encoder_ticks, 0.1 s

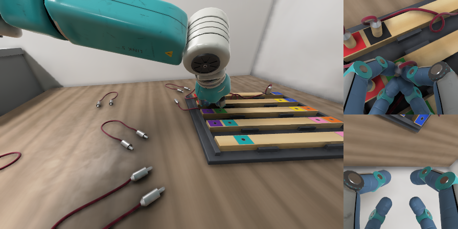R joints 42 95 -25 123 71 -82 59, 459 -456 208, 51 -23 -83, 81 -20 55, 35, tips 0 -24 123, 24 0 123, 0 24 123, -24 0 123. L joints 84 8 -84 81 -143 58 36, 504 -153 39, 58 -40 -71, 14 -81 57, 2, tips 0 9 119, 15 0 121, 0 -6 116, -2 0 116. Torso joints 366. Base. Head -3 32. Camera 166 -4 199, 85 -4 -52, -5 -100 0
2522,3124,1760,3443,2856,1114,2719,35,0,-24,123,24,0,123,0,24,123,-24,0,123,3007,2145,1090,2974,419,2707,2462,2,0,9,119,15,0,121,0,-6,116,-2,0,116,366,0,0,2048,2014,2407

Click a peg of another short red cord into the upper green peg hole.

2524,3121,1759,3439,2855,1114,2716,34,0,-25,123,24,0,123,0,25,123,-24,0,123,3000,2136,1084,2956,427,2698,2453,0,0,-18,94,-27,0,75,0,27,81,27,0,81,365,0,0,2048,2014,2407
